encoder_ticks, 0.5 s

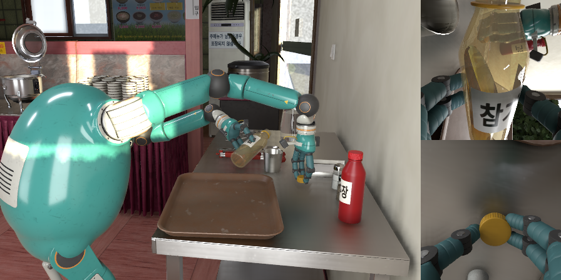R joints 121 27 123 72 -110 -77 -127, 509 -533 41, 1 -1 -100, 53 85 0, 26, tips 0 -18 145, 12 24 146, -12 24 146. L joints 82 -8 -26 61 -106 60 -60, 472 -340 111, -9 -93 -37, -31 -32 90, 52, tips 0 35 145, 12 -33 146, -12 -34 146. Torso joints 441. Camera -521 -1188 480, 66 70 -26, 73 -69 0
3427,2359,3447,2872,799,1173,603,26,0,-18,145,12,24,146,-12,24,146,2984,1959,1751,2739,841,2732,1365,52,0,35,145,12,-33,146,-12,-34,146,441

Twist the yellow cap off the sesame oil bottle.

3413,2356,3455,2873,812,1184,599,11,0,3,136,12,6,141,-12,7,141,2997,1939,1764,2692,864,2729,1396,37,0,8,137,12,-10,140,-12,-10,140,441
